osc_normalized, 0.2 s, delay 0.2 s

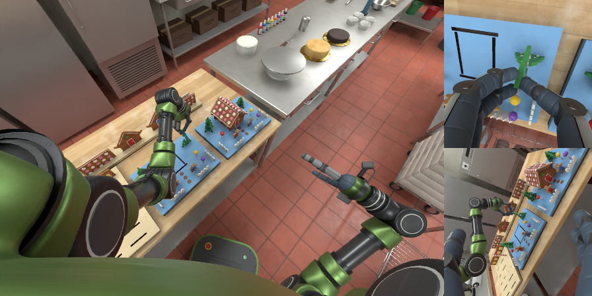R 417 -192 1247, 57 74 -36, 22 -56 -80, 126, tips 0 -75 146, 12 74 147, -12 74 147. L 594 358 1003, -20 8 -98, 86 -46 -21, 1, tips 0 10 145, 12 -8 146, -12 -7 146. Base. Camera 99 18 1773, 49 13 -86, 26 -97 0

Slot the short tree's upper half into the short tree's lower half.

[0.000, 0.000, 0.000, 0.000, 0.000, 0.000, -1.00, 0.000, 0.000, 0.000, 0.000, 0.000, 0.000, 0.000, 0.000, 0.000, -0.001, 0.000, -0.073, -0.004, 0.013, 0.018, 1.00, 0.000, 0.000, 0.000, 0.000, 0.000, 0.000, 0.000, 0.000, 0.000, 0.000, 0.000, 0.000]
